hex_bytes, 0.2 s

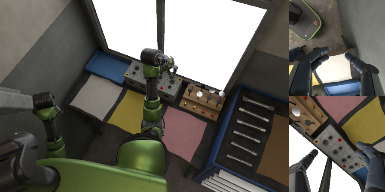R 36 1008 597, 0 100 -1, -89 -1 -46, 98, tips 0 -58 146, 12 57 147, -12 57 147. L -561 1084 463, 0 100 0, -69 0 72, 40, tips 0 29 146, 12 -28 147, -12 -28 147. Base. Camera 1247, -6 90 44, 100 7 0

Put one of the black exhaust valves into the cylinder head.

8E56E085080A7EA8F764480085F7FB8007A77FB8007A77FB7FE7FC7FE800800800AF1800800800800800800800800800800800800
